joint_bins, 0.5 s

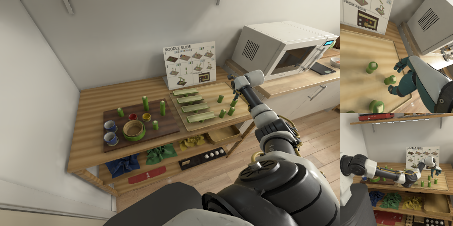R joints 20 57 63 35 -60 33, 430 -726 898, 0 1 -100, 64 -77 0, 50, tips 15 14 124, 23 80 126, 6 79 125, -10 40 66, -22 39 60. Torso joints 352. Base. Head -29 47. Camera 77 -45 1450, 57 -32 -75, -48 -88 1

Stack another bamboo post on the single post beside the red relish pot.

136 127 114 130 133 116 134 128 128 128 128 128 128 128 128 128 128 128 128 128 128 128 128 128 128 128 128 128
